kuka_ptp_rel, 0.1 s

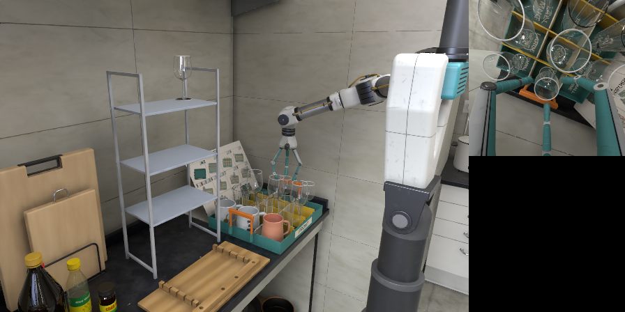R joints 72 51 -96 66 87 -67 18, 620 -491 162, 0 0 -100, 100 -2 0, 70, tips 0 -42 199, 36 21 199, -36 21 199. Torso joints 548. Base. Camera -143 823 746, 60 -74 -31, -77 -63 1

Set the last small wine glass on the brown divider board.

PTP_REL {A1 1.91, A2 1.87, A3 0.15, A4 3.52, A5 -0.21, A6 -1.94, A7 1.54}
GRIP(74.2)
SET_thumb({thumb_x 0.0, thumb_y -1.8, thumb_z 0.0})
